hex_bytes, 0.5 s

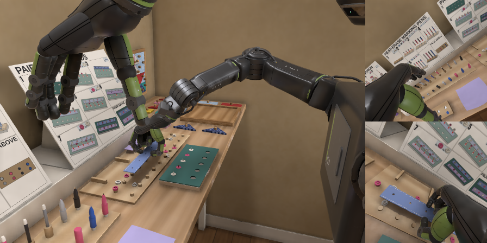R -107 386 758, -4 99 -11, -94 0 34, 13, tips 17 27 106, 18 65 108, 6 45 64, -10 42 58, -22 41 52. L -105 108 334, 0 100 0, 94 0 -33, 96, tips 15 12 123, 21 -106 124, 4 -106 125, -13 -107 122, -28 -104 102. Base. Camera 435, 0 34 94, 100 0 0

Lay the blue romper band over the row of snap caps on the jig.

68E6047D57FE83B821FFE8098158078008008008008008008008008008008008008067FF7FF800800800000800800800800800800800800800800800800800800800800800800
